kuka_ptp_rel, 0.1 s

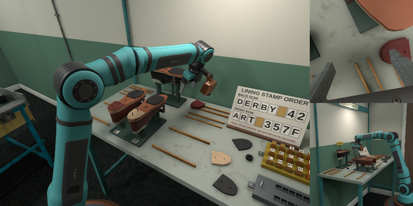R joints 31 15 83 20 84 84, 738 -321 160, 16 31 -94, 88 -47 0, 87. Camera -123 -499 611, 78 34 -52, 36 -93 -7

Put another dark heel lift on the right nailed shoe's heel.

PTP_REL {A1 0.30, A2 1.91, A3 -1.44, A4 0.10, A5 -0.36, A6 0.32}
